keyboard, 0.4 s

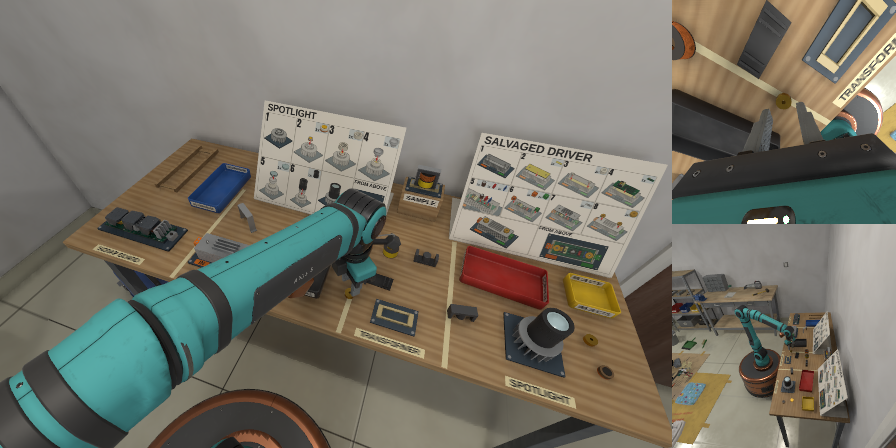R 50 618 393, 0 100 0, 44 0 -90, 34. Base. Camera 674, 2 73 69, 100 -2 0

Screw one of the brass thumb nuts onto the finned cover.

> f25
